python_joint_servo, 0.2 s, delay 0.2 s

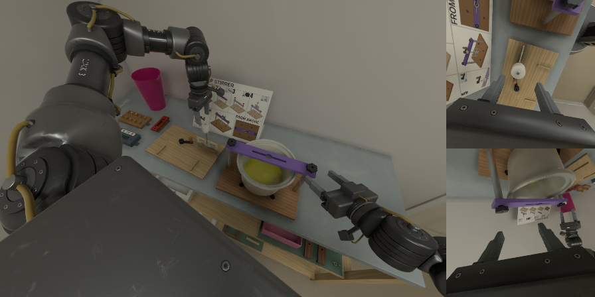R joints 84 40 -121 133 17 -44 -106, 484 -45 279, 59 71 -39, -77 64 0, 71. L joints 112 54 -123 95 -74 11 49, 513 457 247, 0 0 -100, -98 -19 0, 62. Torso joints 880. Base. Head 37 51. Camera 111 45 720, 51 38 -78, 60 -80 0
right.servo_j([1.467, 0.693, -2.115, 2.323, 0.295, -0.761, -1.845])
right.gripper.move(0.071)
left.servo_j([1.950, 0.942, -2.151, 1.655, -1.286, 0.194, 0.863])
left.gripper.move(0.062)
torso.move(0.880)
base.move(0.000, 0.000, 0.000)
head.move(0.641, 0.887)

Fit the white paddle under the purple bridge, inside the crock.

right.servo_j([1.468, 0.693, -2.115, 2.322, 0.293, -0.760, -1.842])
left.servo_j([1.928, 0.935, -2.154, 1.641, -1.267, 0.187, 0.843])
base.move(0.000, 0.000, -0.001)
